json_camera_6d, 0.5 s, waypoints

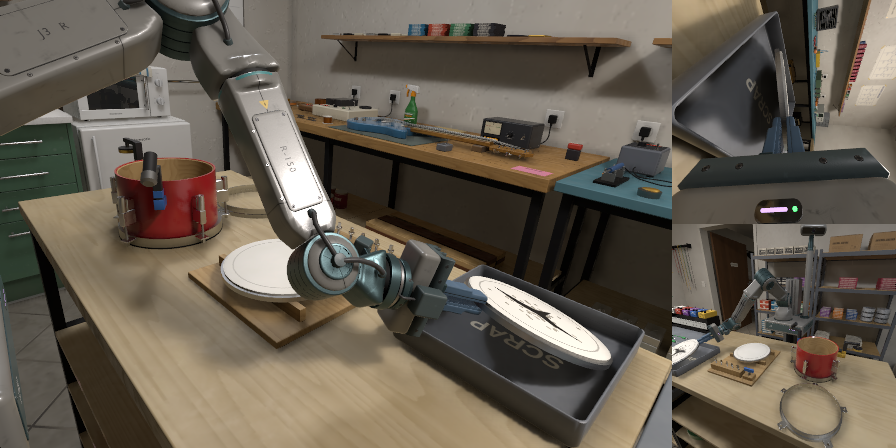R 186 105 561, 90 24 36, 35 -90 -26, 7. Base. Camera 381, 6 -93 -37
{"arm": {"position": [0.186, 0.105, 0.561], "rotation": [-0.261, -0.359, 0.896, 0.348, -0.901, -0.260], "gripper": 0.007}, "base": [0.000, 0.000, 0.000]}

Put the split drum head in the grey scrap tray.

{"arm": {"position": [0.179, 0.127, 0.568], "rotation": [-0.259, -0.359, 0.897, 0.405, -0.883, -0.237], "gripper": 0.000}, "base": [0.000, 0.000, 0.000]}
